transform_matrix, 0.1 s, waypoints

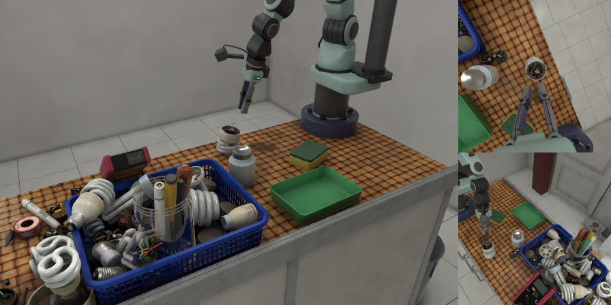R 311 18 143, 17 -20 -97, -18 -97 17, 12. Camera 751 774 508, -40 -77 -50, -88 47 -2
matrix: 0.970 -0.175 0.169 0.311 -0.141 -0.970 -0.197 0.018 0.198 0.167 -0.966 0.143; gripper: 0.012

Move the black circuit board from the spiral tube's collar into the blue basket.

matrix: 0.964 -0.192 0.182 0.311 -0.152 -0.966 -0.211 0.018 0.216 0.175 -0.961 0.132
